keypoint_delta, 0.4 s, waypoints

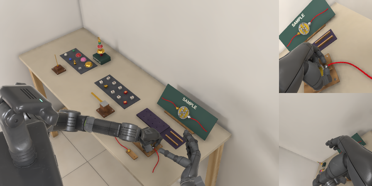R 83 882 706, -63 -17 76, 76 5 64, 96, tips 15 -12 123, 21 106 124, 4 106 125, -13 107 122, -28 104 102. L 15 1217 944, 6 100 4, -77 7 -63, 5, tips 18 -32 107, 18 -61 108, 6 -44 70, -9 -40 63, -21 -40 57. Camera 1228, -3 68 73, 100 4 0

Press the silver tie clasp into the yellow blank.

R500500500500500500500500500 L499495500504500504497500498t500499499i500500499m500500504r499500503l500501503
